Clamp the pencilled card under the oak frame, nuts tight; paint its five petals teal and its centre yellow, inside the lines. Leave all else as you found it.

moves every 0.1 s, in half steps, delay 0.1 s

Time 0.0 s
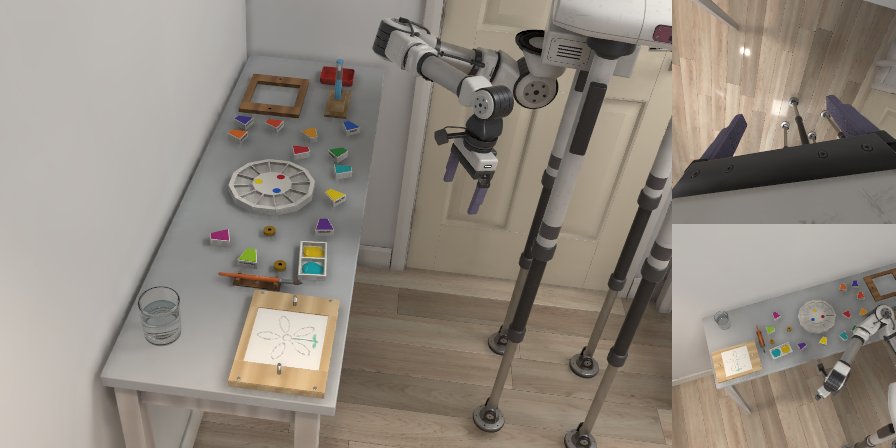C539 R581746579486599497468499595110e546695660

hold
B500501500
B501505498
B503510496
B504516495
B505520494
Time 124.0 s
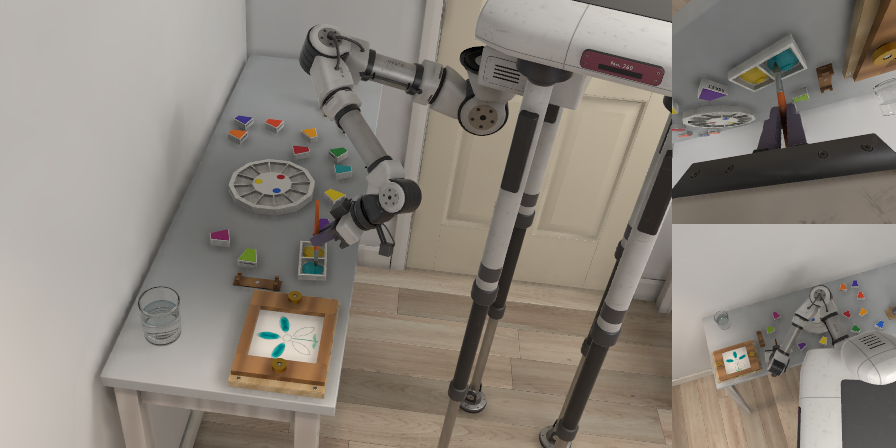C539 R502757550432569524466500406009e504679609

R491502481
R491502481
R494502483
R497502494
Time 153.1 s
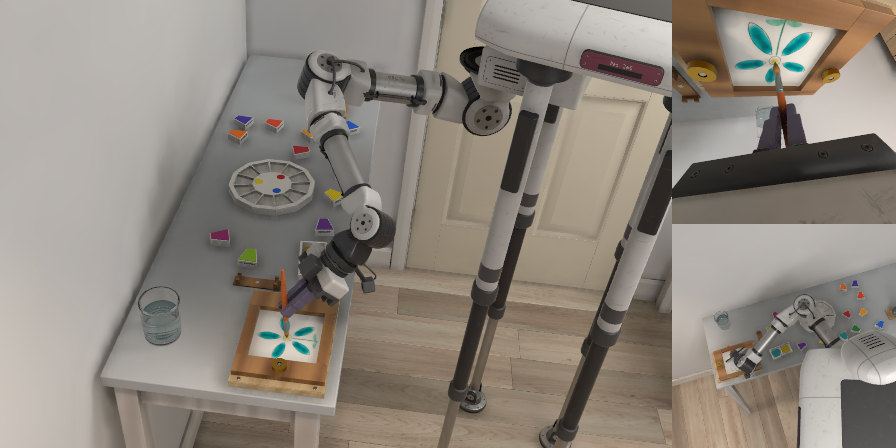C539 R489754494433571479530500405009e504684590

R500500500
hold
R502500498
R503502495500500502500
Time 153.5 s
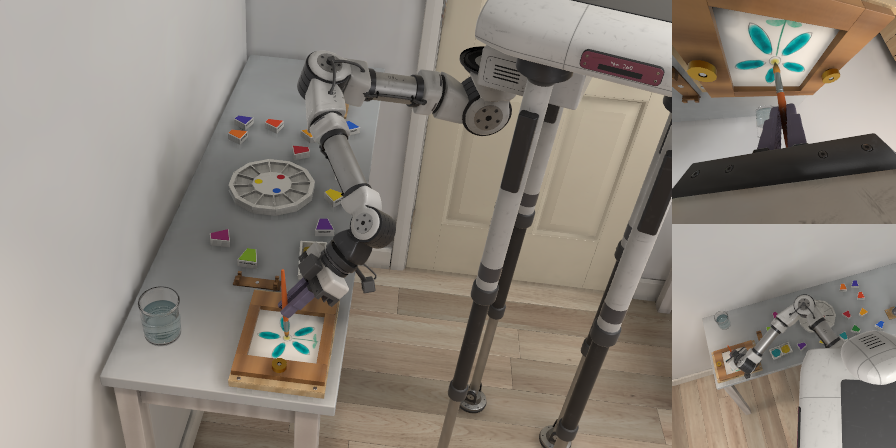C539 R489754494433571479530500405009e504684590

R506502497
R506502501
R505502503
R501502506
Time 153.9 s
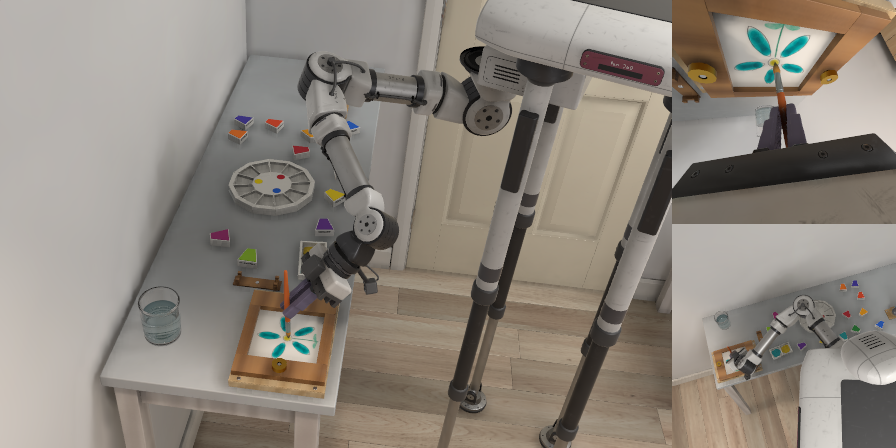C539 R490754494433571479530500405009e504684589

R499502506
R495502505
R494502501
R494502497
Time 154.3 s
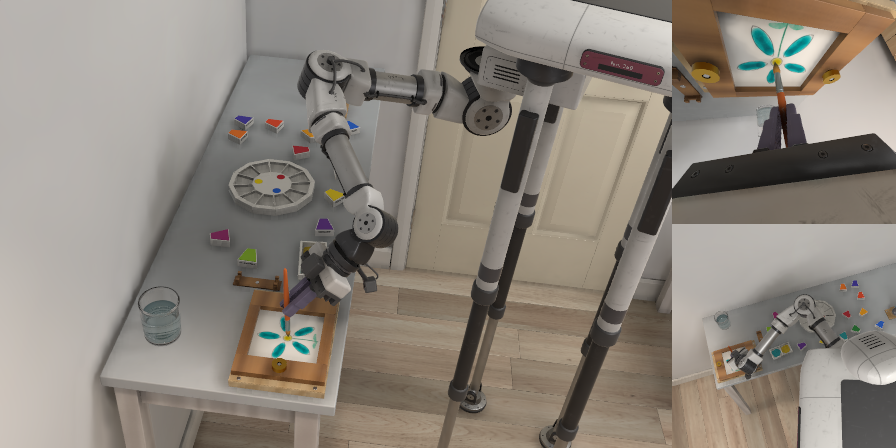C539 R489754495433571479530500405009e504684590

R497502494
R499502494
R503502495
R505502495
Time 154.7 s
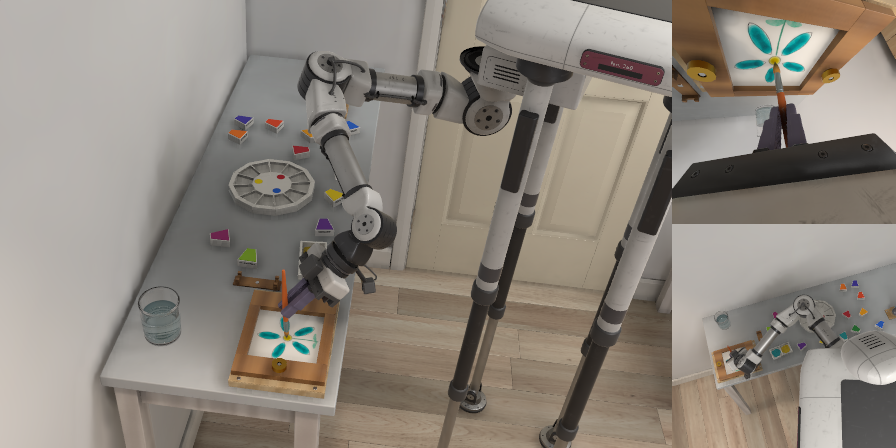C539 R489754494433571479530500405009e504684589

hold
hold
hold
R500490500
R498478500
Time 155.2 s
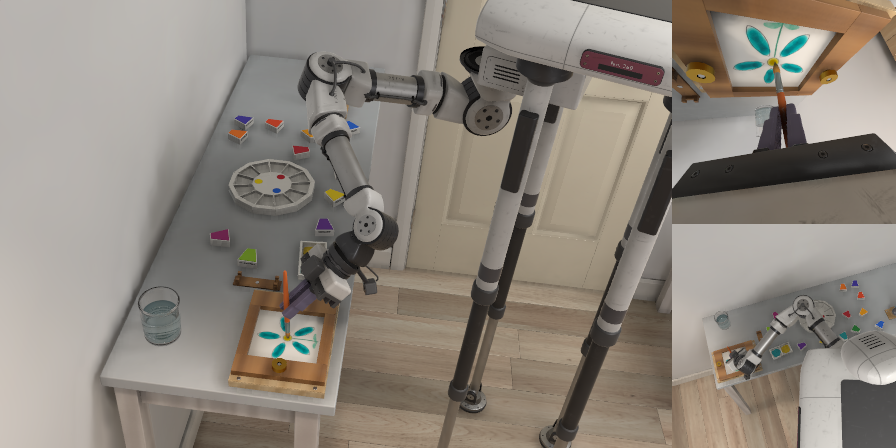C539 R490754494433571479530500405009e504684589

R486458500
R468442502
R440442506500502500500
R416450507
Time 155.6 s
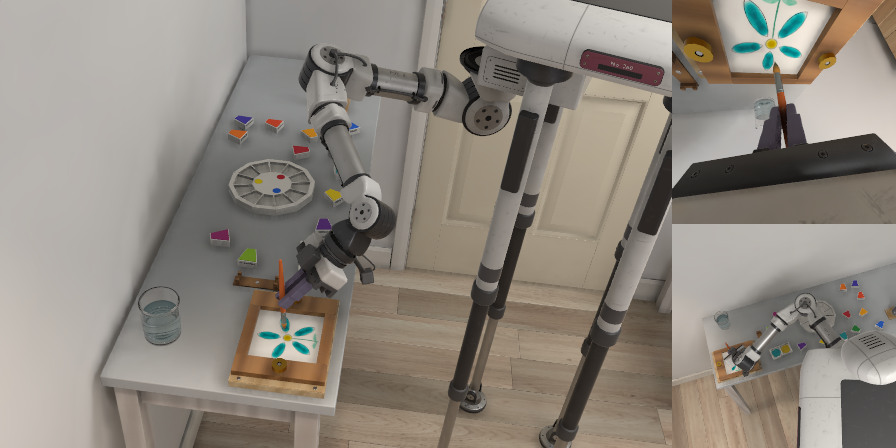C539 R486746494433571479530500405009e505680591

R402456507498504500500
R400462507
R396468508500504502500
R396470508500504502500
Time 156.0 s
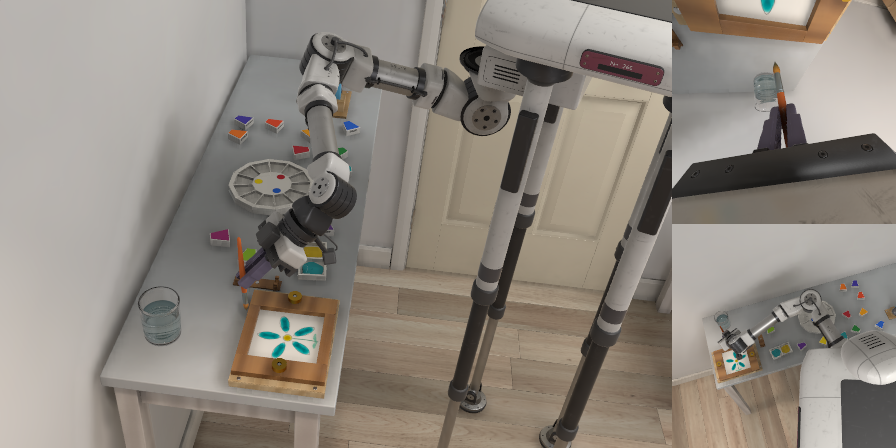C539 R467736495433571480528500404009e505677596

R396476508500504500500
R396480510
R408486508500502502500
R424490506500504502500
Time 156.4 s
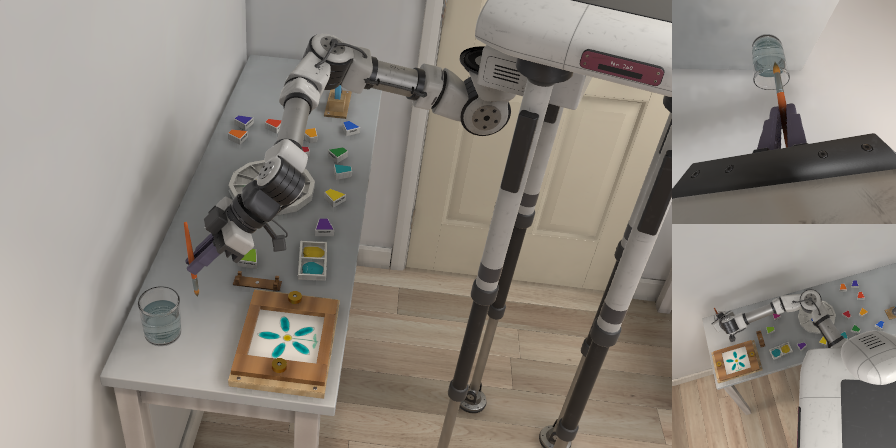C539 R444731497432571482525500403009e504678596

R452498502
R476508501
R492508501
R498504500
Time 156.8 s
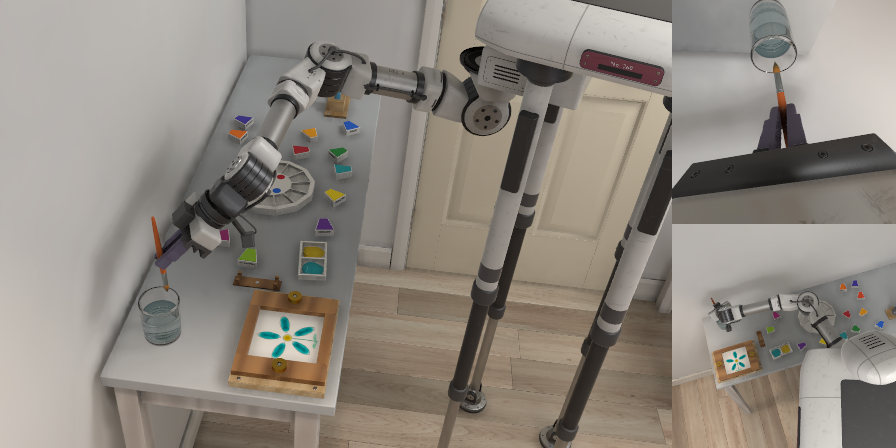C539 R433730498432571484524500403009e504681593

hold
hold
R494508497
R487520496
R485542496
